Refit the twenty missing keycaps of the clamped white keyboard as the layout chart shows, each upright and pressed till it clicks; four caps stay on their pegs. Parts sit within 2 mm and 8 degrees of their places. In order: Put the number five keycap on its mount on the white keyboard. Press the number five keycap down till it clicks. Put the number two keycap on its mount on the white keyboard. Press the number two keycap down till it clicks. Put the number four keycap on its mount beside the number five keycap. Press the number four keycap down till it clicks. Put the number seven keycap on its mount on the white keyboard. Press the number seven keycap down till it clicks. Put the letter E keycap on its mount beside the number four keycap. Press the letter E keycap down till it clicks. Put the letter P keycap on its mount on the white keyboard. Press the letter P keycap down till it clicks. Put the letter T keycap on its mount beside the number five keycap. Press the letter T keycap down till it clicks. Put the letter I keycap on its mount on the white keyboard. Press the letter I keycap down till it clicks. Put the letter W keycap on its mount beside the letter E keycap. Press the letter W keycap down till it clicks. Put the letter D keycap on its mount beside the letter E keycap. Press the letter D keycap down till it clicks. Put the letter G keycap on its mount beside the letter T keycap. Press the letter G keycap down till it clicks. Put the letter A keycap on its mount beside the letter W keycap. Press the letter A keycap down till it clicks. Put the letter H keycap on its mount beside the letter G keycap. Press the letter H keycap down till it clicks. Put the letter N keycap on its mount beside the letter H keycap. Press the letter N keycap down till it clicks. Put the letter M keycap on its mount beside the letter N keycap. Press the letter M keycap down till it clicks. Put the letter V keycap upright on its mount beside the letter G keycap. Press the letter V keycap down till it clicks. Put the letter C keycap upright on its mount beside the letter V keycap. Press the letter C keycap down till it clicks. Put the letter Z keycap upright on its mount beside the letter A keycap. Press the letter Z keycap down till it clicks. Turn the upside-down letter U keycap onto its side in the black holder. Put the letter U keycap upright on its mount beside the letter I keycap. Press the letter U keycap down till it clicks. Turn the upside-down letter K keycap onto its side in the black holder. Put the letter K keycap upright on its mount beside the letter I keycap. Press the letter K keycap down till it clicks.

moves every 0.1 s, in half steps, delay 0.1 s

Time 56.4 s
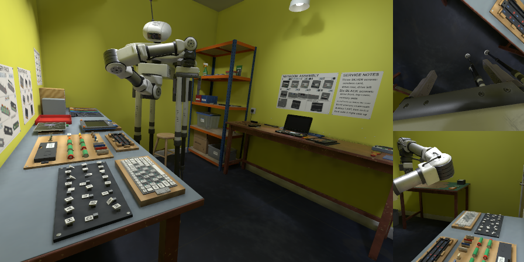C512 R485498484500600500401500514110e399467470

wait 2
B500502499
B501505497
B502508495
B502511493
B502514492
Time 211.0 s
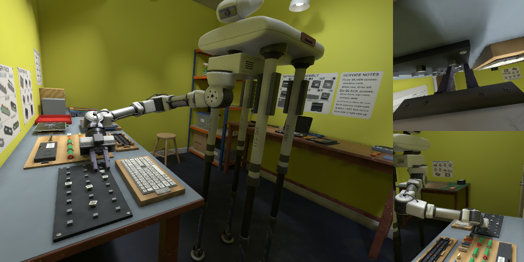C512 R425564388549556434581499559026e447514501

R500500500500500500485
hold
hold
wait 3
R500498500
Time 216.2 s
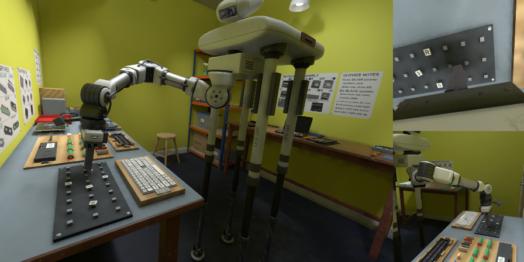C512 R417562382493600493440501580000e437475472

R497508497510500488500
R500518500
R503516503
R507506506
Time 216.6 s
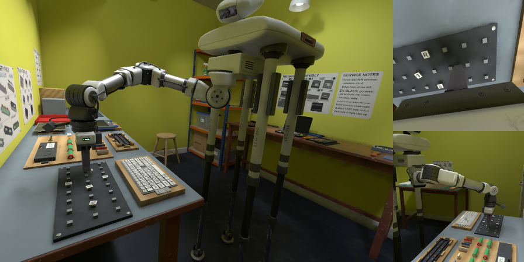C512 R417564382501600499440501580000e435478467

R509500507
R509498507500500500524
R506494504
R505488502
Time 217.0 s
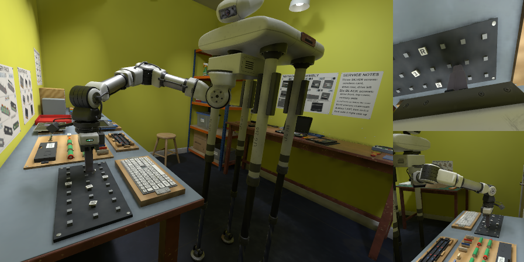C512 R418564383501600499440501580000e435478468

R511486507
R518488513
R513492512
hold
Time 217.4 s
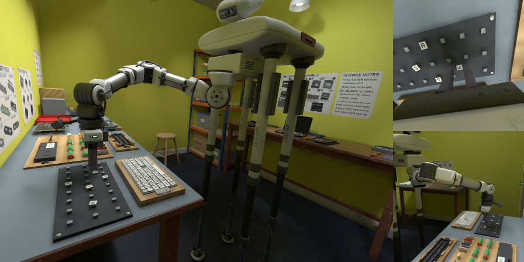C512 R421561385501600499440501580024e436476470

hold
hold
hold
R503514501
R504528500500498500500
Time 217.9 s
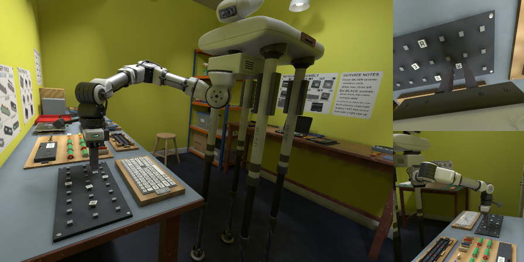C512 R421561385501600499440501580024e436475471

R504530500
R502520499
hold
R498502501
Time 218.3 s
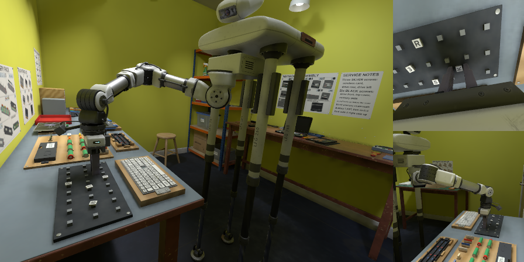C512 R421566385501600499440501580024e436478470

hold
hold
hold
R500500500500500500487
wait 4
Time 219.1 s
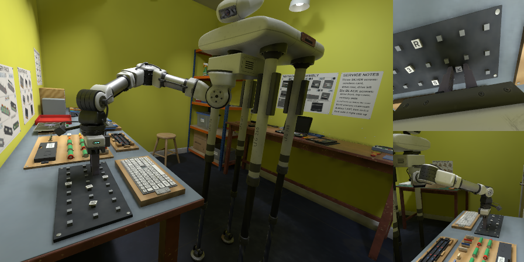C512 R421566385501600499440501580017e436478470

hold
R500490500
R500474500500500500496
R508464503500510500505
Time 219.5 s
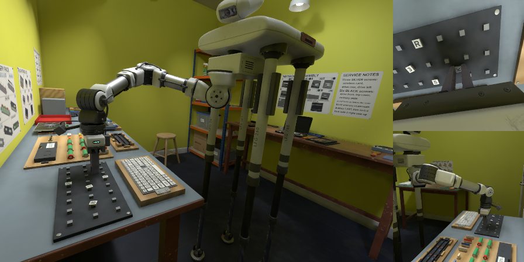C512 R421565385501600499440501580014e436478470

R520468507500528500500
R536476510500548500500
R548480514500562500500
R558486517499570498500
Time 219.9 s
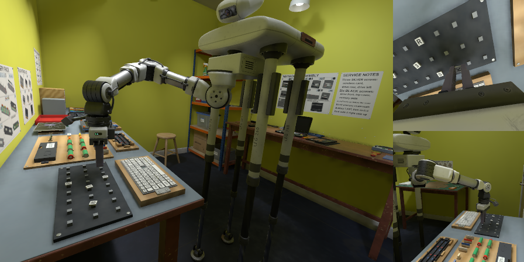C512 R426559387500600499460501591014e437473472

R561492520501572497500e508492521
R561498520501572497500e506498521
R563502519500572500500e506498521
R561500520500572500500e504510522
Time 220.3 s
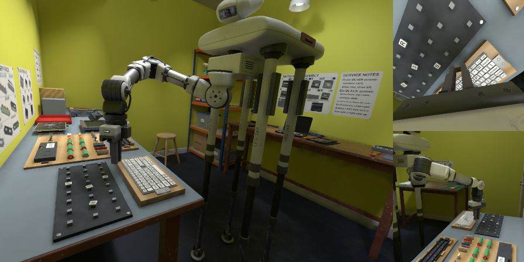C512 R438558391501600499508500600014e439469477

R563500519500574500500e502512523
R560502518500574500500
R560508518502572499500
R553514516502566499500e500502504
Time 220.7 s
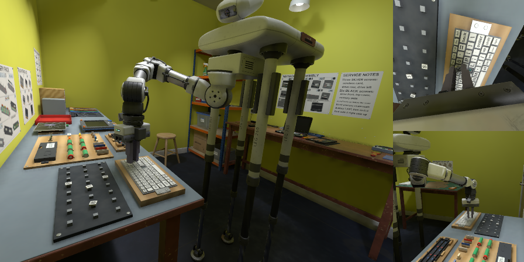C512 R451558395500600499555500583014e440469480

R541518512500556500500e493528511
R526518507499538498500e493534509
R512520504499518498500
R503516501
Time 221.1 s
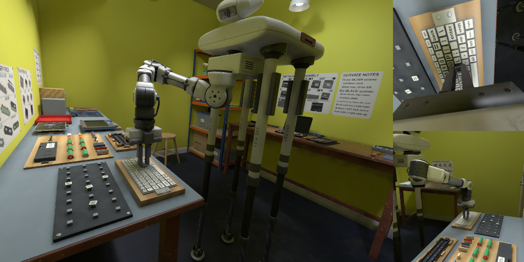C512 R458561397501600500580499560014e440473481

hold
hold
R501502497500500500510
hold
hold
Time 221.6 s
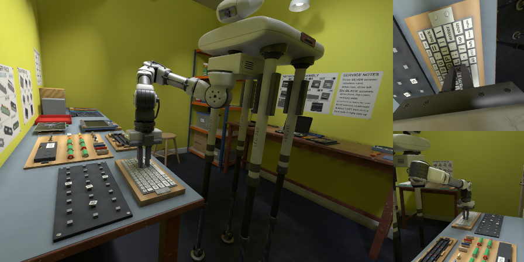C512 R458562397501600500580499559014e439474481

R502502499
hold
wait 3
R506496504501500497500
R511492507503500497500
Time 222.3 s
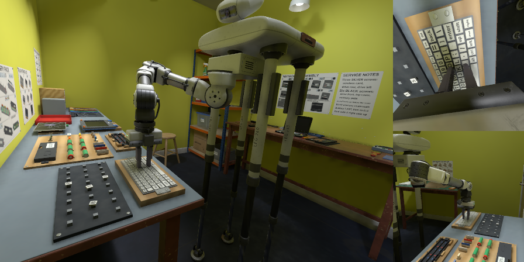C512 R458562397501600500580500559024e439474481

R516492513503500497500
R521498516502500495500
R515514511
R506526504
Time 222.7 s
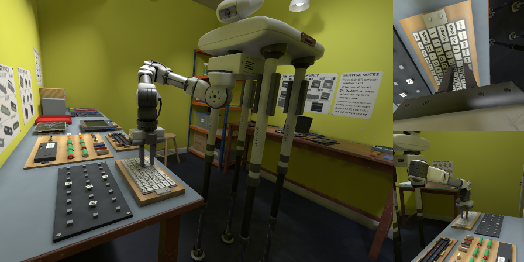C512 R461561400503600502580496560024e440473482

R500522500502500499500
hold
hold
R501524502
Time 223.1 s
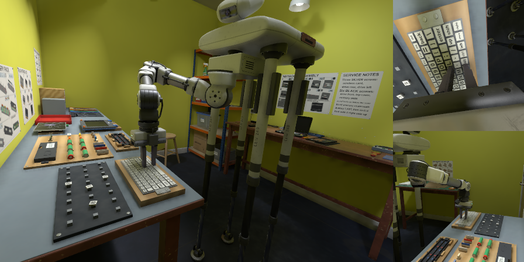C512 R462562400503600501580496559024e439474482

R500528500
hold
hold
R501508502
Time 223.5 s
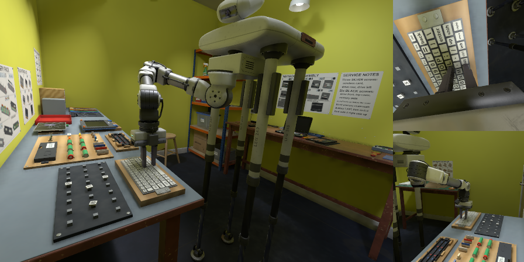C512 R462562400503600501580497559024e439474482

R503488501503500497540
R512466504502500499540
R527444505500500500540
R544424509501500502540e511476513
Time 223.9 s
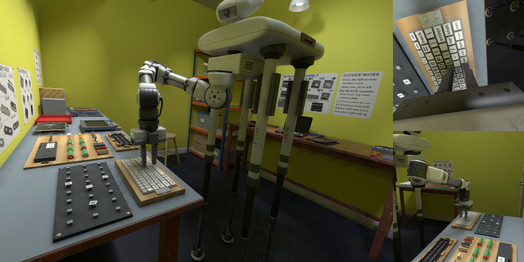C512 R463560400504600502580496559033e440472483

R555410509499500503540e511488517
R559400510499500503540e513478518
R559402510499500503540e509482512
R548420508499500503533e501500502
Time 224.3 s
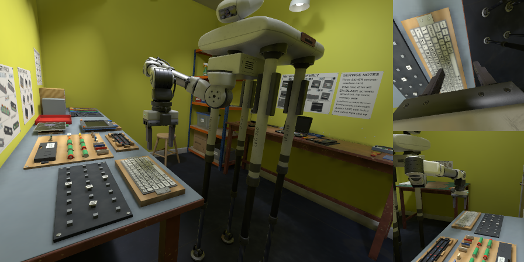C512 R473543402502600501580498559077e443467486

R534444506e497504499
R517472504e499500498
R507490502
hold
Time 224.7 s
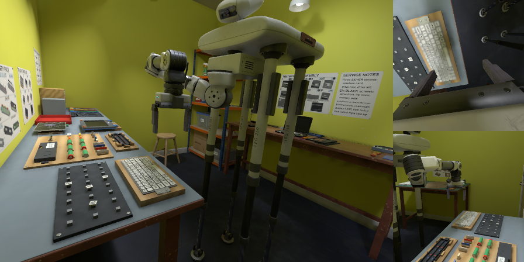C512 R480530403500600500580500559110e443466487

hold
hold
hold
hold
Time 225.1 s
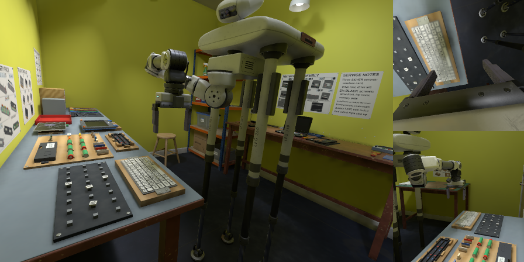C512 R480530403501600500580499559110e443466486

hold
hold
hold
hold
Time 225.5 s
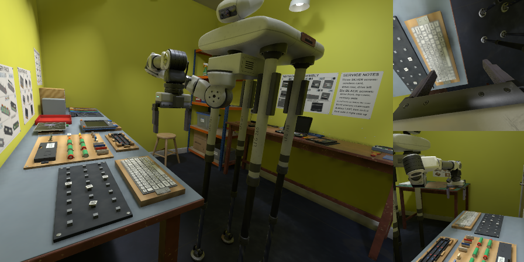C512 R480530403501600500580499559110e443466486

hold
hold
hold
hold
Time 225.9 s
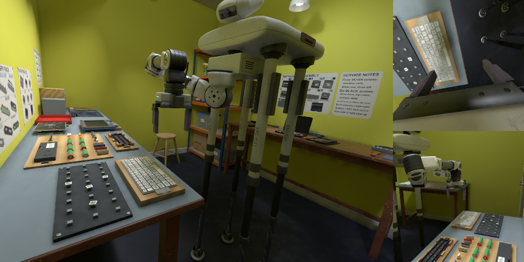C512 R480530403501600500580499559110e443466486

done
